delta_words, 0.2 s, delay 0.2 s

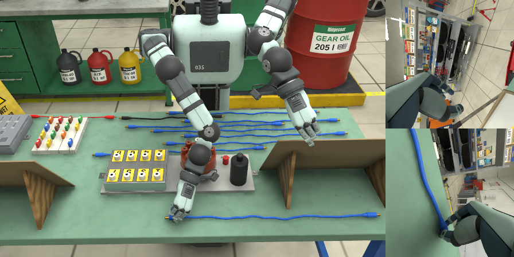R -73 844 632, -50 86 -6, 0 -7 -100, 3, tips 11 27 105, 13 49 106, 6 37 57, -8 34 51. L 270 544 632, 50 87 -5, 0 6 100, 14, tips 13 -20 104, 13 -58 105, 6 -36 62, -9 -34 55. Base. Camera 856, -1 63 78, 100 2 0

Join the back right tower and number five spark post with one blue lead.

R left 6 up 8 close 3t503514496i502487495m500500497r500500497 L right 0 open 1t500500500i500500500m500500500r500500500 B500500500
